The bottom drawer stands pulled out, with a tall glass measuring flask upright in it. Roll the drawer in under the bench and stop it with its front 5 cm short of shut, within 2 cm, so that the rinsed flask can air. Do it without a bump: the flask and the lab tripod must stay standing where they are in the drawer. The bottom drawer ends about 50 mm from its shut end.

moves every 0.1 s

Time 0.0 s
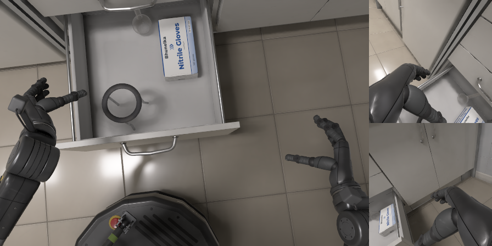C584 R570680260439563548563502578096t515488623i521606624m504606625r487607622l472604602e583648139 L424672289539565565592473472096t515512623i521394624m504394625r487393622l472396602e388648185

R500499499 L500499499r500501500
L502501497500501501500t500494501i500506501m500506500r500506500l500504502
L506504494501503503500t500489501i500511501m500512500r500512500l500509504
L511508489502506507500t500489501i500512501m500512500r500512500
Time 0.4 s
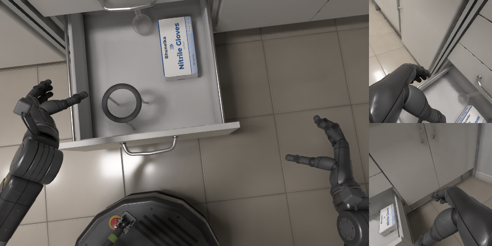C584 R570680260439563547563502578096t515488623i521606624m504606625r487607622l472604602e583648139 L426673288539566564592476469087t515504624i521403626m504402625r487402622l472402605e389648184

L516512483503509510500t500487500i500512500m500512500r500512500
L520515479503512513500t500488500i500511500m500512500r500512500l501505503e502494483
L523516477503513514500t500488500i500511500m500512500r500512500l501510503e502494484
L523516476503513514500t500495500i500502500m500501500r500506500e502494485
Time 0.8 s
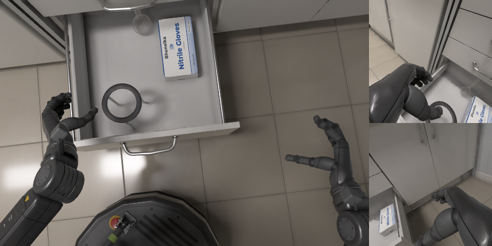C584 R570680260439563547562502578096t515488623i521606624m504606625r487607622l472604602e583648139 L434680279537571561589494454059t515490624i521417626m504416625r488416622l473411609e390646177

L524516475503513514500t500485499i500507500m500503500r500504500l500509501e500494490
L523516475503513514500t500497500i500503500m500503500r500502500e495493497
L523515476503513514500t500492500i500506500e496495499
L523515476504513514500t501484497i500511499m500509499e501498496
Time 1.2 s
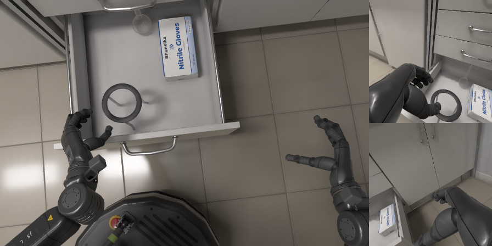C584 R570680260439563547562502578096t515488623i521606624m504606625r487607622l472604602e583648139 L444687269532575558578513439047t515482624i521421626m504419625r488419622l473417609e389644175

L523516475504513514500t500503500i500499500m500501500e504500494
L523517475503513514500i500497500
L524517476503513514500e503503499
L523516477503513514500e502504505
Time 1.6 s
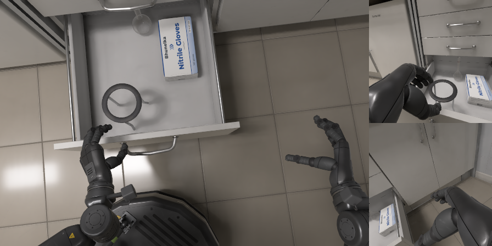C584 R570680260439563547562502578096t515488623i521606624m504606625r487607622l472604602e583648139 L453694259527579556561531427050t515485624i521420626m504420625r488419622l473417609e391645173

L523517477503513514500e501506509
L523517477503513514500e502508509
L523519477503513514500e506509507
L523519479503513514500
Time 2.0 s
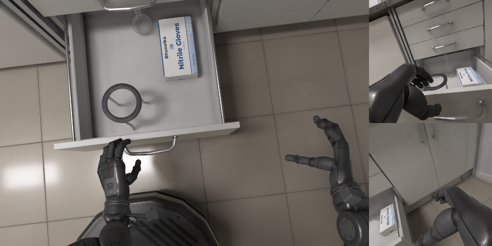C584 R570680260439563547563502578096t515488623i521606624m504606625r487607622l472604602e583648139 L463702250520581555540545420051t515486624i521420625m504420625r488419622l473417609e393648176

L523521480503513514500
L522523483503513513500e511512508
L519523489502511512500e509513513
L514519496502509509500
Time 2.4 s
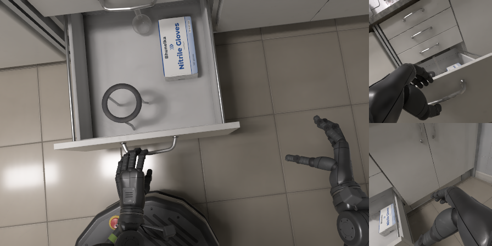C584 R570680260439563547562502578096t515488623i521606624m504606625r487607622l472604602e583648139 L471711244515582555517553417051t515486624i521420625m504420625r488419622l473417609e397652179

L508514500501507507500
L503508501500504504500
hold
L500500500500500500500
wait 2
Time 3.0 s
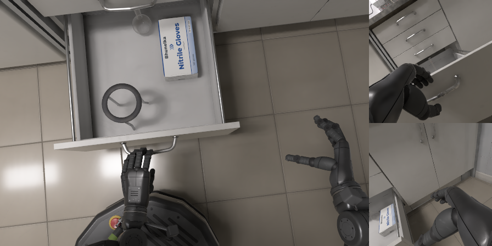C584 R570680260439563547563502578096t515488623i521606624m504606625r487607622l472604602e583648139 L473714245513582555510554417051t515486624i521420625m504420625r488419622l473417609e399654181

hold
hold
hold
L499498500
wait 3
L500504503t500496500i500503500m500503500r500503500l500504500
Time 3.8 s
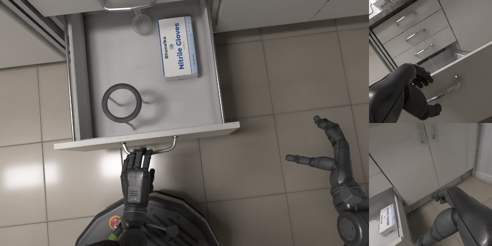C584 R570680260439563547562502578096t515488623i521606624m504606625r487607622l472604602e583648139 L472714245513582555510554417051t515486624i521420625m504420625r488419622l473417609e399654181

L501509507t500495500i500505500m500505500r500505500l500506500
L502514511t500495500i500505500m500505500r500505500l500506500
L502515512t500496500i500505500m500505500r500505500l500506500
L502516511t500496500i500505500m500505500r500505500l500506500
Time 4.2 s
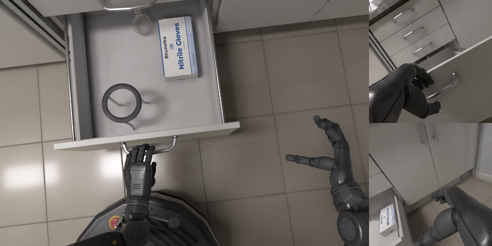C584 R570680260439563547562502578096t515488623i521606624m504606625r487607622l472604602e583648139 L473720249513582555510554417040t515481624i521426626m504426625r488425622l472425609e401657184

L502515511i500506500m500505500r500505500l500506500
L502511508t500496500i500505500m500505500r500505500l500505500
L501507506t500496500i500506500m500505500r500505500l500505500
Lt500496500i500506500m500505500r500505500l500505500
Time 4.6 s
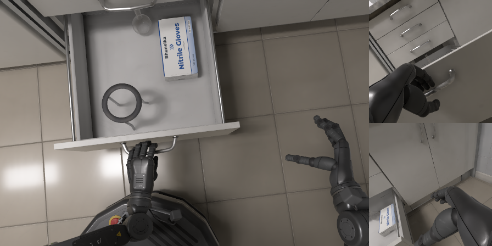C584 R570680260439563547562502578096t515488623i521606624m504606625r487607622l472604602e583648139 L474724252513582555510554417029t515476624i521433626m504432625r488431622l472432609e404659186

L500501501t500496500i500506500m500505500r500505500l500505500
Lt500496500i500506500m500505500r500505500l500505500
Lt500496500i500506500m500505500r500505500l500505500
Lt500495500i500506500m500505500r500505500l500505500
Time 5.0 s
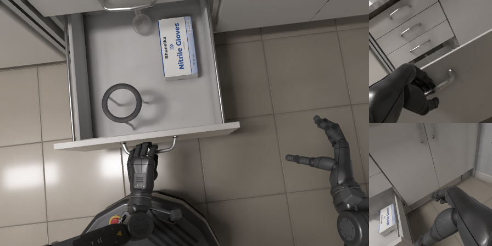C584 R570680260439563547562502578096t515488623i521606624m504606625r487607622l472604602e583648139 L474724252513582555510554417018t515472624i521440626m504438625r488437622l472438609e404659187

L499499500t500495500i500506500m500505500r500505500l500505500
L499499503t500495500i500506500m500505500r500505500l500505500
L498499507t500495500i500507500m500505500r500505500l500505500
L498499513t499495500m500505500r500505500l500499500
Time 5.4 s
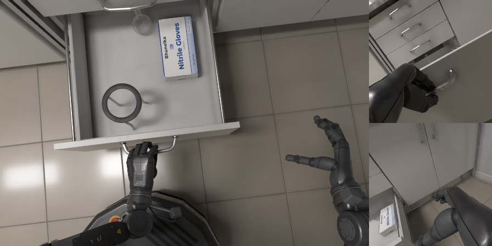C584 R570680260439563547563502578096t515488623i521606624m504606625r487607622l472604602e583648139 L474725254513582555510554417006t516467625i521447626m504444626r488443622l472444609e404659187

L498499520501500500500t499495500m500505500r500505500
L497499528502500500500t500496499i500503499m500501500r500507500l501500500
L495498536t501487496i499506498m500500499r500507500l500501500
L495498540501500500500t502478493i499509496m500501498l500501500
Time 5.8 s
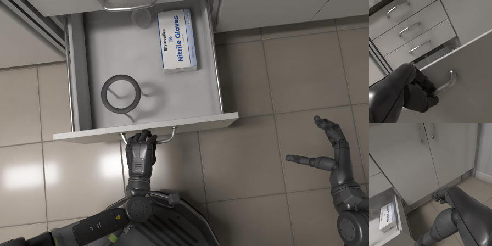C584 R570680260439563547563502578096t515488623i521606624m504606625r487607622l472604602e583648139 L473725265513582556510555417002t515467625i521453625m504447625r487451622l473443609e404661192

L495498543502500500500t502475490i499510495m500503497l500501500
L494496544t502477491
L494495545502500500500i499507497m500502499
L494495544t503480493l500501500
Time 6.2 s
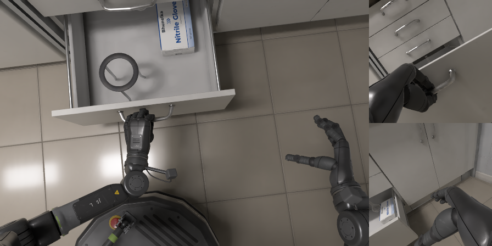C584 R570680260439563547562502578096t515488623i521606624m504606625r487607622l472604602e583648139 L471726281513581558509557418000t514463623i520454624m504450622r488453622l473443609e405662201

L494495544502500500500
L494495544
L494495544502499500500i500509496m500501500l500501500e504501528
L494495545502499500500
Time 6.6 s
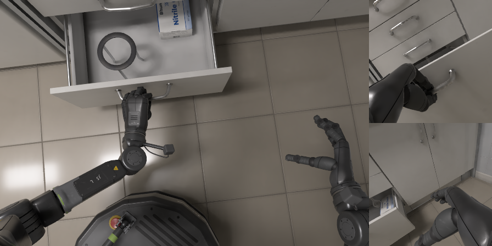C584 R570680260439563547563502578096t515488623i521606624m504606625r487607622l472604602e583648139 L469726298513580559510558419000t514463624i519454624m504451622r488453622l472444609e407663211

L494495545502500500500
L494495545502500500500t503479492l500501500
L494495544
L494495544i502510496
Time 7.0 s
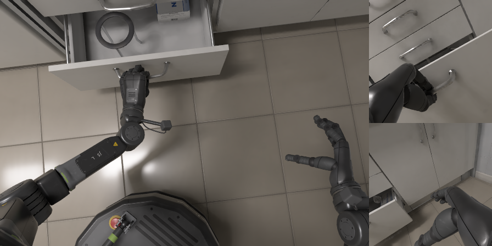C584 R570680260439563547563502578096t515488623i521606624m504606625r487607622l472604602e583648139 L467726315513579560509560420000t514463624i518453624m504451622r488453622l472445609e410664221

L494495543502500500500l500501500
L494495542
L495495540502500500500t502480492
L496495536i495509496l500501500
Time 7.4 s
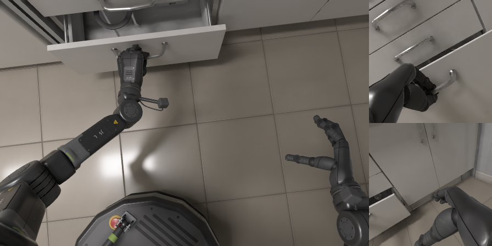C584 R570680260439563547563502578096t515488623i521606624m504606625r487607622l472604602e583648139 L464726331513577562510561422000t515463624i525454624m504452622r488453622l472446609e414663231

L497495532501500501500
L497495527501500501500
L497495522l501501500
L498495515501500500500i500511495
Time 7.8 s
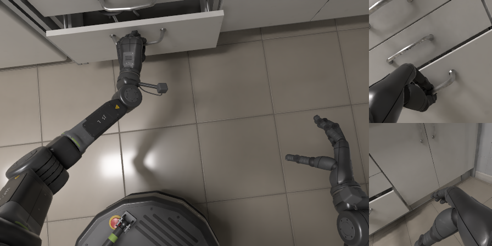C584 R570680260439563547563502578096t515488623i521606624m504606625r487607622l472604602e583648139 L463725341512577563509562422000t514462623i519453624m504452622r488453622l473447609e419661239

L498495510
hold
Lt504480492l500501500
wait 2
L500495498t501490497i498505498
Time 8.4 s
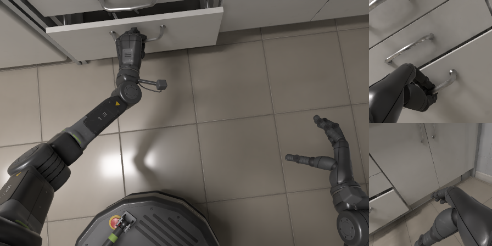C584 R570680260439563547562502578096t515488623i521606624m504606625r487607622l472604602e583648139 L463725342512577563509562422000t515463624i522454624m504452622r488453622l473448609e420661240

L501495496t499500500i500501500l500499500
L501495495t500501500i500499500m500499500r500499500l500498500
L501495493t500501499m500498500r500498500l500497500
R500499499 L501497491t500499499i500498500m500497500r500497500l500497500
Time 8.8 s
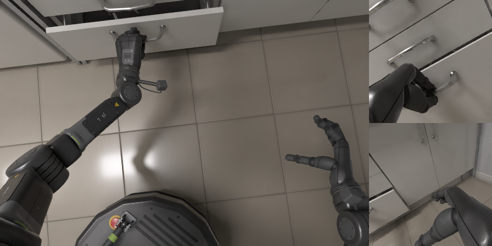C584 R570680260439563547562502578096t515488623i521606624m504606625r487607622l472604602e583648139 L463724342512576564509563423002t514468624i523452625m504450622r488451622l473446609e419661240

L501497490t500499499i501495501m500496500r500496500l500497500
L500494488t501505500i501487500m500489502r500488500l500492500
L499490487t501512500i499475498m500487502r500484500l499488500
L498484482t501520499i499469496m500484502r500481500l500482500
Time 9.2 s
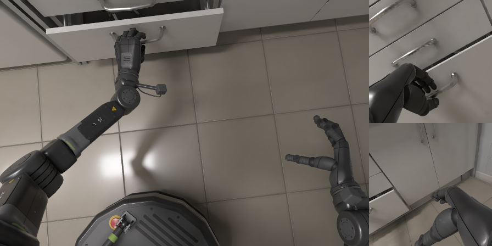C584 R570680260439563547562502578096t515488623i521606624m504606625r487607622l472604602e583648139 L463721338512576563509563423024t515476624i523436625m504439624r488438622l473436609e416661237

L497479478t501519499i498481499m500482501r500483500l500482500
L496475473t500509500i499490501m500486501l500486500e474496481
L497473470t500501501i499499502m500490501r500490500l500491500e474494481
L498475467t500496501e476494480
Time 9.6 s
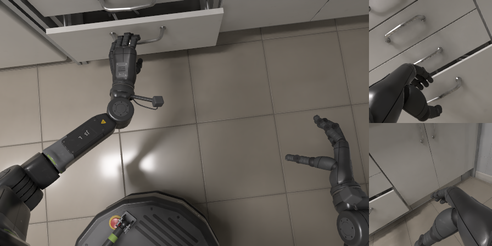C584 R570680260439563547562502578096t515488623i521606624m504606625r487607622l472604602e583648139 L462711326512577563509562422052t515488624i521420625m504422625r488422622l472419609e406660229

L500478468t500497500e481495481
L500484474e487497485
L501489482e492498490
L500495490
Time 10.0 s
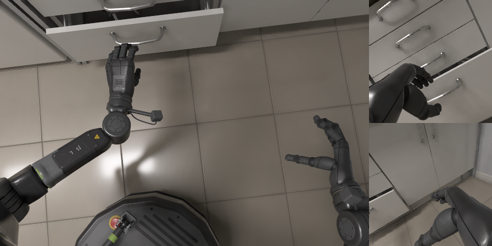C584 R570680260439563547562502578096t515488623i521606624m504606625r487607622l472604602e583648139 L462706317512577563509562422050t515486624i521421625m504421626r488420622l473418609e399658222

hold
hold
hold
hold
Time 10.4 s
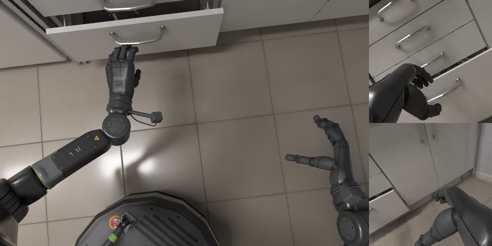C584 R570680260439563547562502578096t515488623i521606624m504606625r487607622l472604602e583648139 L462706317512577563509562422050t515486624i521421625m504421626r488420622l473418609e399658222

hold
hold
hold
hold
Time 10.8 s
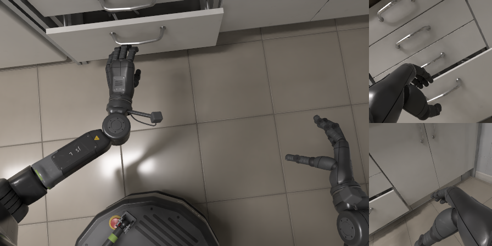C584 R570680260439563547562502578096t515488623i521606624m504606625r487607622l472604602e583648139 L462706317512577563509562422050t515486624i521421625m504421626r488420622l473418609e399658222

done
